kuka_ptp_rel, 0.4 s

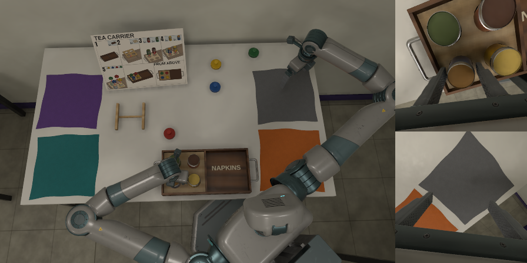R joints 15 104 -4 110 107 -95 19, 403 -578 222, 0 0 -100, 0 -100 0, 128. L joints 91 33 -92 137 90 -89 55, 404 110 71, 0 0 -100, -74 -67 0, 67. Torso joints 637. Base. Camera 170 171 1417, 24 -20 -95, -64 -77 0

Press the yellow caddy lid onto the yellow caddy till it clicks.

R: PTP_REL {A1 -0.11, A2 0.03, A3 0.12, A4 0.02, A5 0.02, A6 0.01, A7 0.04}
L: PTP_REL {A1 4.99, A2 1.65, A3 4.20, A4 -1.31, A5 7.92, A6 -2.11, A7 -2.68}
